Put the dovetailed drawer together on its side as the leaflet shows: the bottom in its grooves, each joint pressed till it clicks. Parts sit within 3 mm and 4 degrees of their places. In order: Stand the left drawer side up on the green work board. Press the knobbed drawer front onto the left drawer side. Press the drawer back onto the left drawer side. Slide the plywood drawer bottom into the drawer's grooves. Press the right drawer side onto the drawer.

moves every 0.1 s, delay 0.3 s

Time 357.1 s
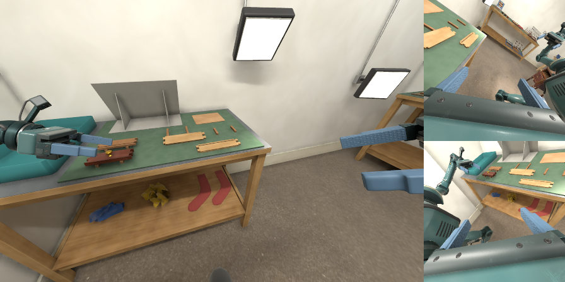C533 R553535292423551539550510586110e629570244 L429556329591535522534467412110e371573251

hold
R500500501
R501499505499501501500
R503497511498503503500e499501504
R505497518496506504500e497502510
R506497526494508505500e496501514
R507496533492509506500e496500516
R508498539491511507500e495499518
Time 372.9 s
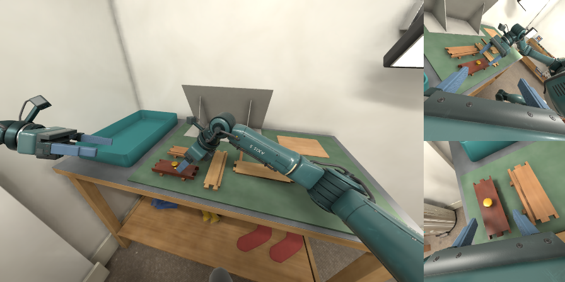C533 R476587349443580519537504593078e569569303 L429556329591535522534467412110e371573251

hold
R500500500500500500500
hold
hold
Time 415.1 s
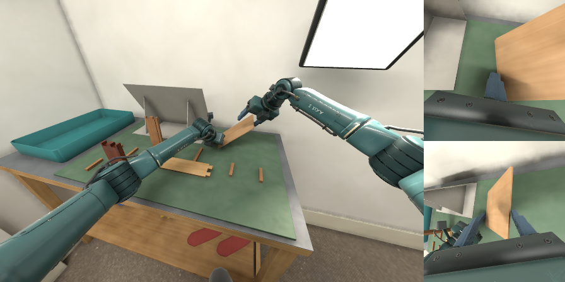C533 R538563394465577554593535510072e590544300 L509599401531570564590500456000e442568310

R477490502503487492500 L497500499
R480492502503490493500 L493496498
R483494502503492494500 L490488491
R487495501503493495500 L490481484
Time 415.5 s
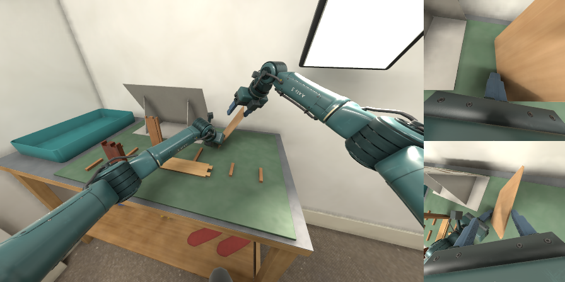C533 R526556394466580549593520532072e578537304 L509599401531570564590500456000e442568310

R493497501 L492481480
R498499500500499499500 L494483481
R500501500 L497490489
L499496497
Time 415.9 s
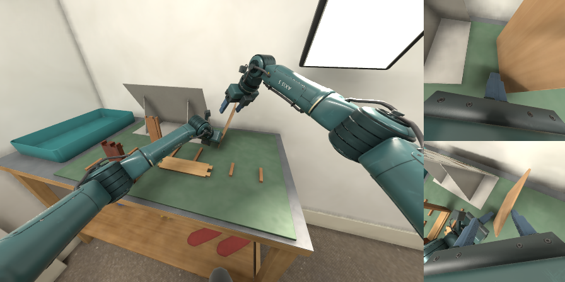C533 R518553395467581548588509546072e569533306 L505594396531571564590500456000e434569309

hold
hold
L501497497503499502540
L502493494507497504540
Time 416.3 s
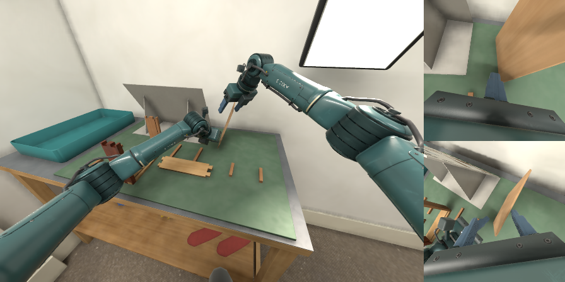C533 R518553395467582547588509546072e568533306 L504590392531571563590500456000e431568309

L504489491510494506540
L505485489512492507539
L506482488514492508500e503494502
L506482487515492508500e503484505
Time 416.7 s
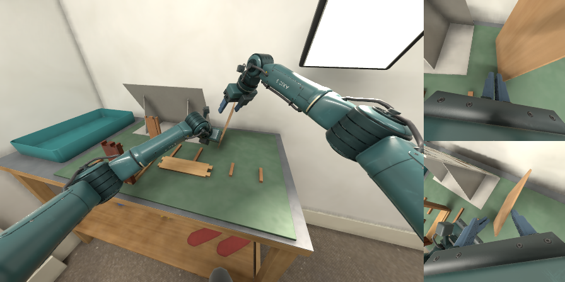C533 R518553395467582547588509546072e568533306 L504588390526567569591506459014e431569309

L512485489513493507500e510480507
L518488493510494505500e519480507
L518496502505497503500e521483506
L514503511e517485504
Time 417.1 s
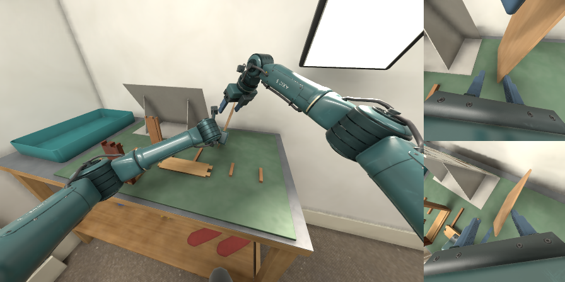C533 R518553395467582547588509546072e568533306 L507581385510553584593524474048e433563311

L508508516e513487503
L503508516500500500500e508488502
L500508514e507490502
L501507512e505489501
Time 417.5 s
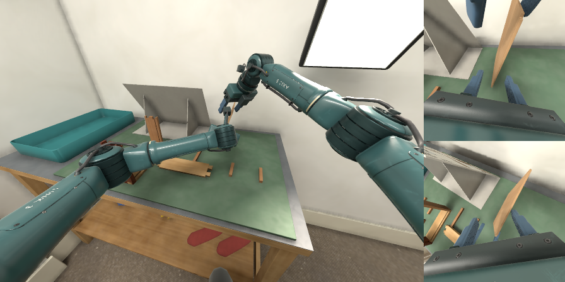C533 R518553395467582547588509546072e568533306 L514580387505548588593529479048e441556313

L501503508
hold
hold
hold
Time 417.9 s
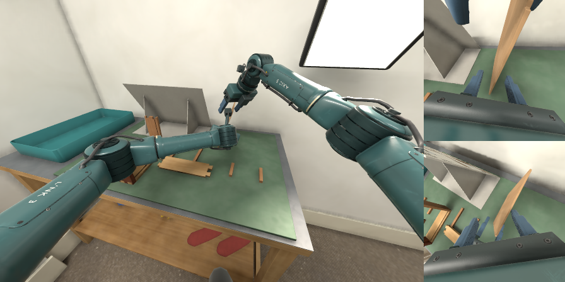C533 R518553395467582547588509546072e568533306 L515583393505548588593529479048e444552313

L500501500500500500460
L500501500500500500460e499494500
L500500500499500500460e501490501
L501500499499500500462e500493500
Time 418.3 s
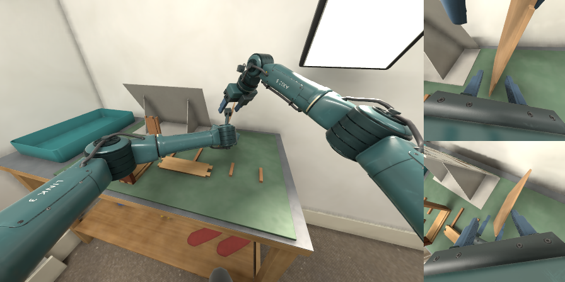C533 R518553395467582547588509546072e568533306 L515583393505548588593529479048e444552313

Le501498500
hold
hold
hold
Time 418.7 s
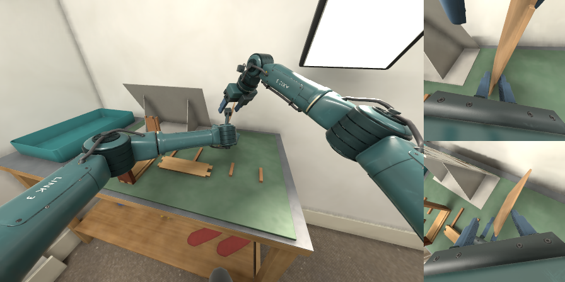C533 R518553395467582547588509546072e568533306 L515584393505549587593529479011e444550314

hold
R507491497500500500506
R515482493 L500499500
R524475490 L500494500
R530473487 L499488500
